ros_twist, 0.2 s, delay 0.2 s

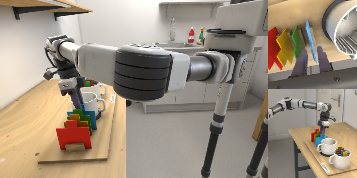R 732 -50 122, -14 0 -99, 0 -100 0, 22. Base. Camera 544 486 412, -3 -92 -39, -100 4 -2

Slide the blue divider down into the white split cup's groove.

twist: {linear: {x: 0.000, y: 0.000, z: -0.002}, angular: {x: 0.00, y: 0.00, z: 0.00}}
gripper: {position: 0.000}
cmd_vel: {linear: {x: 0.000, y: 0.000}, angular: {z: 0.00}}
